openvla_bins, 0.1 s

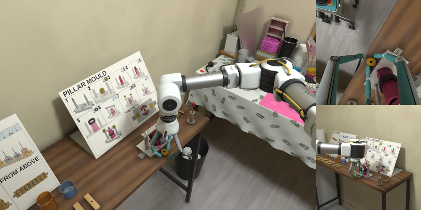R 35 196 972, 0 75 66, -73 -45 51, 41, tips 0 -27 200, 23 14 199, -23 13 200. Base. Camera 798, 0 -76 -65

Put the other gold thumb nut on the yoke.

127 128 129 128 128 128 60 128 128 128 128 128 128 128 128 128 128 128 128
